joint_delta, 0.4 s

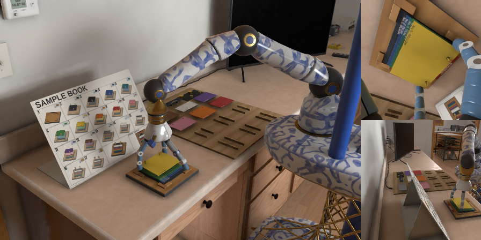R joints -43 57 20 66 -17 62 62, 406 475 813, -4 0 -100, 100 1 -4, 142, tips 0 -112 126, 61 32 149, -62 32 149. Torso joints 478. Base. Camera -313 1235 1492, 57 -69 -45, -77 -64 1

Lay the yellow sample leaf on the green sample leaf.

R499503499500499496500494t500500500i486497502m514497502 B500500500
